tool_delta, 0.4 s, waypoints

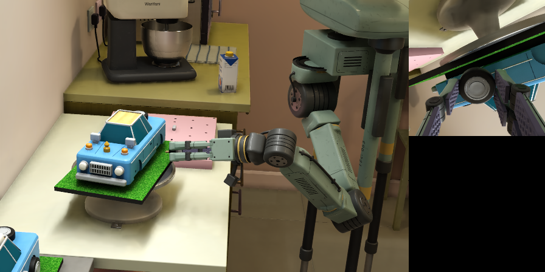R -23 661 1491, -90 24 36, -43 -37 -83, 45. Base. Camera 1662, 2 38 92, 100 -5 0

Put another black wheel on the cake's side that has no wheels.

R543588496481483486491
